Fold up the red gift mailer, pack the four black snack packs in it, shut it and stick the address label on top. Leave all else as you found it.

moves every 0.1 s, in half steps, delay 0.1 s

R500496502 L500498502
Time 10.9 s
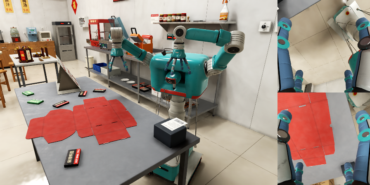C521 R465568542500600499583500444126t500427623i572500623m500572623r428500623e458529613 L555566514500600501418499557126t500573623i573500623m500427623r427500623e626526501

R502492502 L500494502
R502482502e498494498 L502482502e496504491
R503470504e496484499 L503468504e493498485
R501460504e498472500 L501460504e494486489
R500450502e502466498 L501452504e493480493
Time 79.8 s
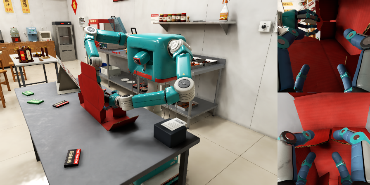C521 R420612550488599490593508463049t500469623i531500623m500531624r469500623e408520613 L453607505442524578566569528088t500551623i550500623m500450623r451500623e555577460

R479456527495600466500e487482560 Lr481500497
R479456527495600466500e490484561
R477460529497600466500
R477462529497602466500 Lr480500496
R474478534501600463500 Lt500503499
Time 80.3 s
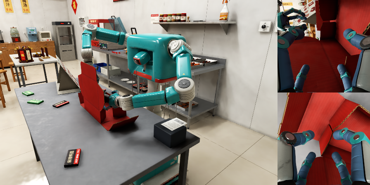C521 R415600558509599486524484404049t500469623i531500623m500531624r469500623e404516630 L453607505442524578566569528088t500551623i550500623m500450623r451500623e555577460

R469500539506598460500e495508558
R464518544510596457500e496516554 Lr479500496
R462530546511596455500e496526554
R463534548513596453500e498530553
R463534550513594453500e501530555 Lt500504500
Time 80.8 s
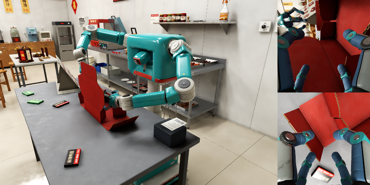C521 R407601569528592473433499426049t500469623i531500623m500531624r469500623e403519646 L453607506442524578566570528087t500550623i550500623m500450623r451500623e555577460

R464534546512590457500e505524554 Lr479500496
R467536541510586459500e505524544 Lr478500496
R482542524510566467500
R498546500507538482500t500501500m500498500
R509544484503516493500t500505500i496500500m500494500r504500500 Lt500503500
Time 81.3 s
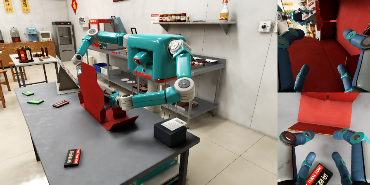C521 R399611580535583456407538498049t500469623i531500623m500531624r469500623e404526658 L453607506442524578566570528088t500551623i550500623m500450623r450500623e555577460

R512538479500504498500 Lr478500496
R513532481t500505500i496500500m500494499r504500500
R511526484t500505500i496500500m500494499r504500500 Lr477500496
R509520486t500505500i496500500m500494500r504500500 Lt500503501
R506514489t500505500i496500500r504500500
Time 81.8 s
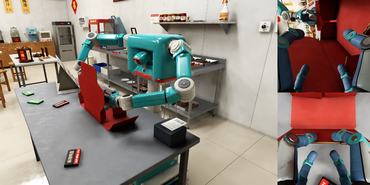C521 R402621576534582454409541504036t500476623i527500623m500525623r473500623e402533654 L453607506442524578566570528088t500551623i550500623m500450623r450500623e555577460

R503508493t500505500i496500500m500495500r504500500
Rt500505500i496500500m500495500r504500500
Rt500505500i496500500m500494500r504500500 Lr477500496
Rt500505500i496500500m500495500r504500500 Lt500502499
Rt500505500i495500500m500494500r504500500
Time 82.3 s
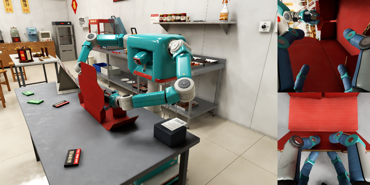C521 R403624574534582454409541504021t500483623i521500623m500518623r479500623e402534652 L453607506442524578566570528088t500551624i550500623m500450623r450500623e555577460

Rt500505500i495500500m500494500r504500500 Lr476500496
Rt500505500i495500500m500494500r504500500
Rt500505500i495500500m500494500r505500500
Rt500506499i495500500m500494499r505500500
Rt500500499i495500500m500499499r505500500 Lr476500495
